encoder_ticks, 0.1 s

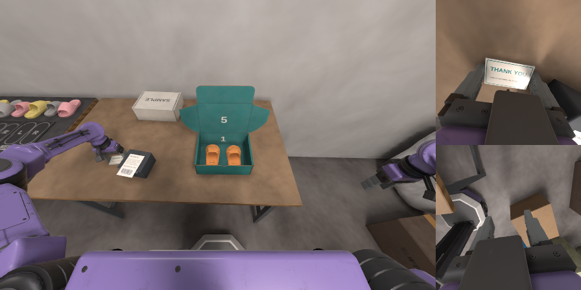R joints 128 113 60 104 -59 -123 34, 333 -589 150, -1 0 -100, 3 -100 0, 58. L joints 97 57 45 61 -46 -70 22, 536 532 12, 0 0 -100, 13 -99 0, 86. Torso joints 745. Base. Head 0 53. Camera 125 0 673, 61 0 -80, 0 -100 0
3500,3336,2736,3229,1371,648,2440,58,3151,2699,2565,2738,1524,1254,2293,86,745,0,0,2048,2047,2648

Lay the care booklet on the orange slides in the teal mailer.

3500,3336,2736,3229,1371,648,2440,58,3152,2700,2565,2738,1524,1254,2293,78,745,0,0,2048,2047,2648
